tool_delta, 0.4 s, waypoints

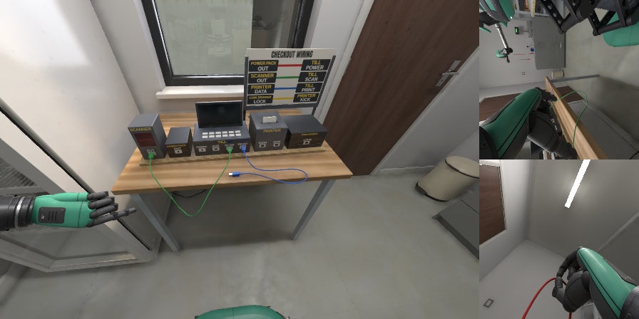R 684 23 220, 93 -3 36, -3 -100 -1, 0, tips 18 39 107, 19 52 109, 7 44 64, -10 43 56, -22 42 51. L -340 395 235, 19 66 73, -97 0 25, 71, tips 15 12 123, 15 -106 124, 7 -43 74, -10 -40 66, -22 -39 60. Base. Head -6 34. Camera 1283, 1 68 73, 100 -1 0

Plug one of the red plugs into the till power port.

R500500500t500505497i501495496m500500500r500500500l501500500 L500500500500500500499t501500500i500501500m500500500r500500500l500499500 B500500500 E500500
